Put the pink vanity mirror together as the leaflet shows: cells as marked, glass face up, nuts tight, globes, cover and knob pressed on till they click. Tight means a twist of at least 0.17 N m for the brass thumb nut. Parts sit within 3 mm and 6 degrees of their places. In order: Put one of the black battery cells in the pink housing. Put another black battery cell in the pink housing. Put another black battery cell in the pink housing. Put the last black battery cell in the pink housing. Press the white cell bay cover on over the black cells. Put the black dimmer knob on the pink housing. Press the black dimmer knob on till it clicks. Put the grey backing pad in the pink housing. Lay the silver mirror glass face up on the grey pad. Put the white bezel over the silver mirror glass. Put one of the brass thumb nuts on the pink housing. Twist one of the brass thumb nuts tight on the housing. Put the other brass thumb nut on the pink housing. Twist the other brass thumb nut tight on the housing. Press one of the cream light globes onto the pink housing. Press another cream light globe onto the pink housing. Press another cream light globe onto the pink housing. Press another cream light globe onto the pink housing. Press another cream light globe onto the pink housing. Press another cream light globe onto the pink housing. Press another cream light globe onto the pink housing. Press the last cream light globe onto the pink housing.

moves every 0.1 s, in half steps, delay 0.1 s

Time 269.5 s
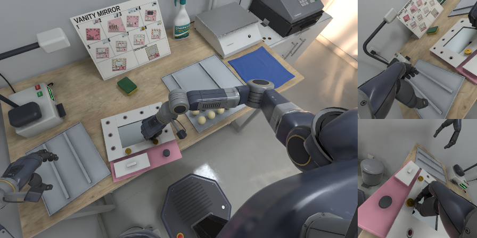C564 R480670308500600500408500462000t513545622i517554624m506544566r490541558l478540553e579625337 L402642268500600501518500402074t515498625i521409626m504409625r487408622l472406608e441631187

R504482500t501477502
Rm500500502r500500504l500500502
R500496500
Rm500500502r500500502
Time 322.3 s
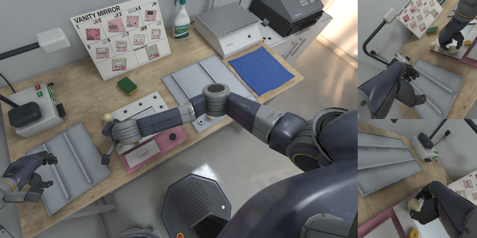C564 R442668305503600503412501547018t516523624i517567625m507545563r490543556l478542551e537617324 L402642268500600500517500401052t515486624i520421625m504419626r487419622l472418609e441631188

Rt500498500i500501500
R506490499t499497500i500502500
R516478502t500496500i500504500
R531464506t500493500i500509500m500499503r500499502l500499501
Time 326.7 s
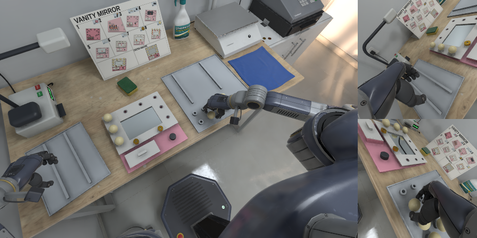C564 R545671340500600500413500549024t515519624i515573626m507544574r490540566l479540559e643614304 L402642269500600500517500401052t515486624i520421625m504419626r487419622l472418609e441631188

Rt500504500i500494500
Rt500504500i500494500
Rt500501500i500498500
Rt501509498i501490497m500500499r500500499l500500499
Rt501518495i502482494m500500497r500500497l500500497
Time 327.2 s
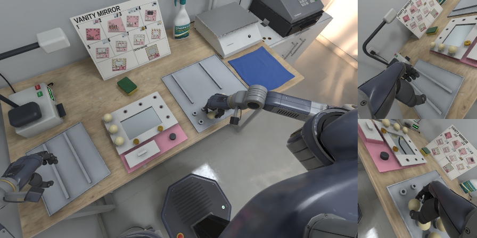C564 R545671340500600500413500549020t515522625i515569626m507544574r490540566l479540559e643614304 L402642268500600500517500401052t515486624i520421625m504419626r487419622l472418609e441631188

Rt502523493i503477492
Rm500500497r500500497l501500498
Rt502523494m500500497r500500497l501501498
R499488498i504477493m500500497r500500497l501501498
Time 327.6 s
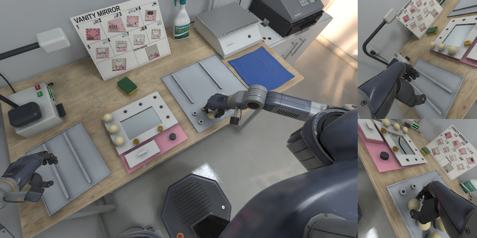C564 R545671340500600500413500549017t515524624i515568625m507544571r490540563l479540556e643614304 L402642268500600500517500401052t515486624i520421625m504419626r487419622l472418609e441631188

R496468500m500500497r500500497l500500498
R470460500m500500497r500500497l500500498e480492541
R428466500
R399478502m500500497r500501498l500501498
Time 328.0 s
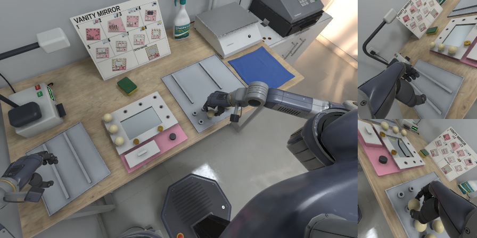C564 R542666340500600500413500549017t515524624i516567626m507544567r490540559l479540554e641612308 L402642268500600500517500401052t515486624i520421625m504419626r487419622l472418609e441631188

R383488502
R381494501e383526582
R380494499m500501499r499501499l500501499e381514572
R381494501503498501500e378506561
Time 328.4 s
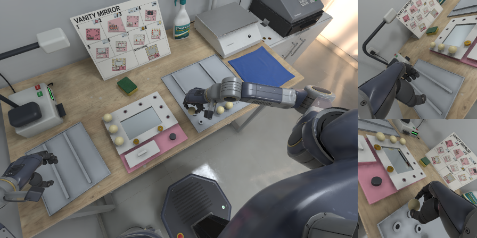C564 R518663341500600499413501549017t515524624i516567626m507544564r490541557l479541552e619619328 L402643269500600500517500401052t515486624i520421625m504419626r487419622l472418609e441631188

R381494501e377498548
R381494501r500501499e379490537
R382494503e380486525
R382494503e382484513
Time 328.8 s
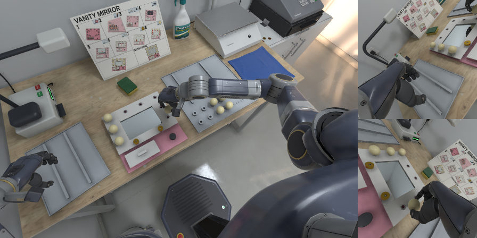C564 R491662341501600500412501548017t515524624i517567626m507545563r490542556l478542551e592618339 L402642268500600500517500401052t515486624i520421625m504419626r487419622l472418609e441631188

R382492503501498502500e383480502
R383492502e388476493
R389492504e392474485
R399494504e404476478
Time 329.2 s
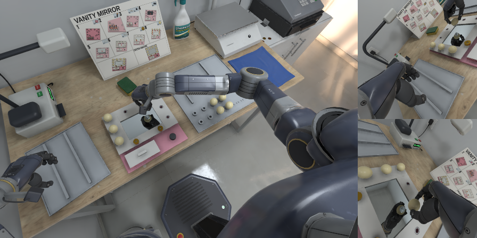C564 R464661342501600499412501547017t515524624i517567626m507545563r490542556l478542551e565614340 L402643268500600500517500401052t515486624i520421625m504419626r487419622l472418609e441631188

R416498503e419480474
R441504505
R467514505
R487514505
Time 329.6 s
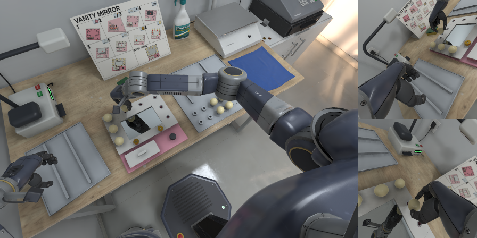C564 R444661342501600499412501547017t515524624i517567626m507545563r490542556l478542551e547610335 L402643268500600500517500401052t515486624i520421625m504419626r487419622l472418609e441631188

Rt504523493i502478492r500501500
R503500501
hold
hold
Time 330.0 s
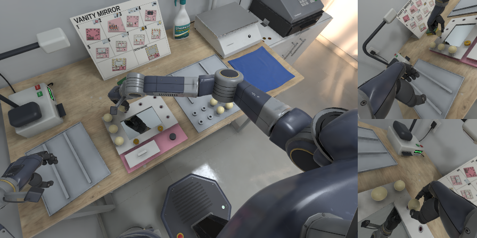C564 R442663343500600500412500547017t516524624i515567625m507545563r490543556l478542551e545610334 L402642268500600500517500401052t515486624i520421625m504419626r487419622l472418609e441631188

R502506499501498502500
R501512502
R503516501t500523493
R502518499
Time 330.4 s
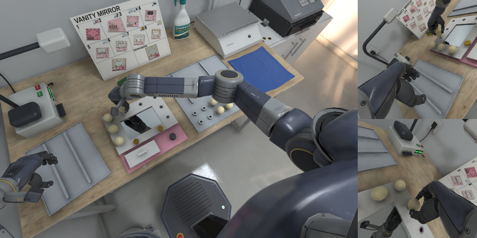C564 R442665343499600500411499546017t517524624i515567625m507545563r490543556l478542551e545611334 L402643268500600500517500401052t515486624i520421625m504419626r487419622l472418609e441631188

R502516499
R502510499
R503510501
R504514500
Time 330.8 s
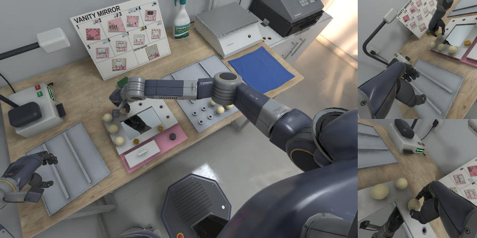C564 R442668343499600500411499546017t516524624i515567625m507545563r490543556l478542551e545613333 L402642268500600500517500401052t515486624i520421625m504419626r487419622l472418609e441631188

R504520500
R503524501
R504526500
R504526500
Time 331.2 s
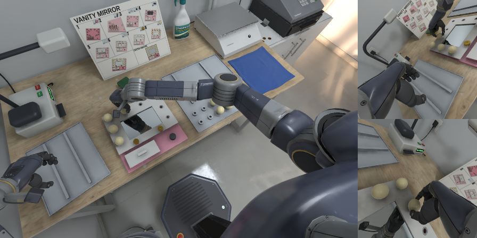C564 R442669343499600500411499546018t515522624i515566625m507545563r490543556l478542551e545613332 L403642268500600501517501401052t515486624i520421625m504419626r487419622l472418609e441631188

hold
hold
R504518500
R504510500
R504502500
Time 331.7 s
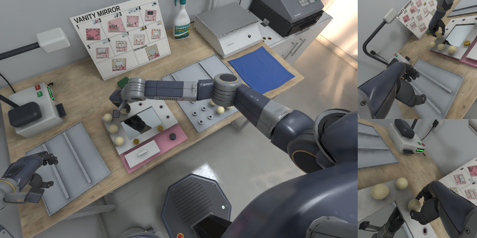C564 R442669343499600500411499546018t515522624i515566625m507545563r490543556l478542551e544613332 L402643268500600501517500401052t515486624i520421625m504419626r487419622l472418609e441631188

R504498500
R504498500
hold
hold
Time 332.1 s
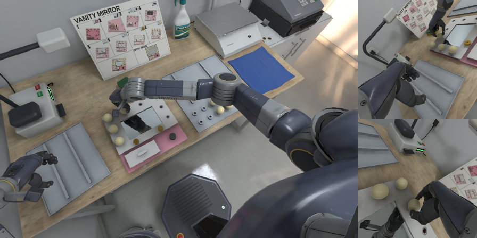C564 R442668343500600500411500546018t515523624i515566625m507545563r490543556l478542551e545613332 L402643268500600500517500401052t515486624i520421625m504419626r487419622l472418609e441631188

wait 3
R504498500
R505498502
hold
hold
R504496500t500512498i501489497
Rt500499500i500499500
R504494500t500498500i500501500
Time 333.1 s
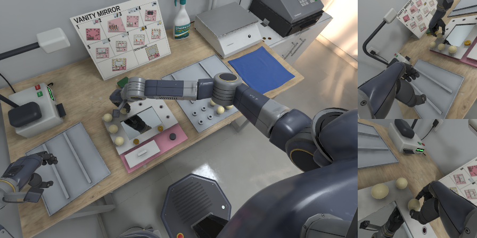C564 R442668343499600500411499546018t516523624i515567625m507545563r490543556l478542551e545613333 L402643268500600500517500401052t515486624i520421625m504419626r487419622l472418609e441631188

R504490500t500497500i500502500
R506470499t500497500i500503500e499480509
R515450500t499493500i500508500m500499503r500499502l500499501
R554450505t499495500i500508500m500499506r500498504l501498505
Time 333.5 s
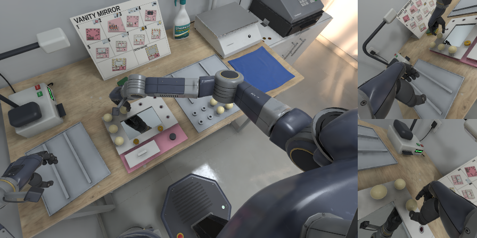C564 R443664344499600501411499546023t516519624i515570625m507545563r490543556l478542551e546611334 L402642269500600500517500401052t515486624i520421625m504419626r487419622l472418609e441631188

R596464511m500500506r500499503l500499503
R618484517m499500506r500499506l501498503e606514533
R625498518499502498500i500501500m499500505l501498503e612518522
R627504518r500499505e615522510
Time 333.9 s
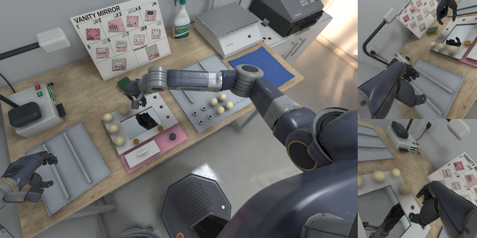C564 R463657347499600501412499547031t515515624i515577625m506544571r490541562l479539555e563612341 L402642268500600501517500401052t515486624i520421625m504419626r487419622l472418609e441631188

R626504516m500500502r500500502l500500502e617520500
R624504517r500500502e619518488
R626504516l500500501e619514478
R626504516l500500502e617510468
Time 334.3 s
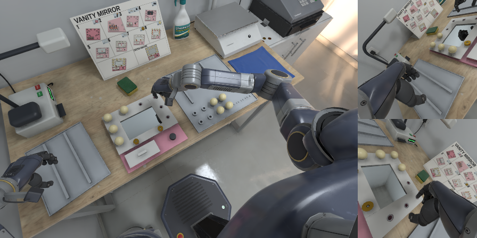C564 R491658351499600501412499547031t515515624i515578625m506544574r490540566l479539558e590616341 L402642268500600501517500401052t515486624i520421625m504419626r487419622l472418609e441631188

R626504516e615506458
R624504517499502498500e613500448
R624504517e606496437
R624504517e600492429
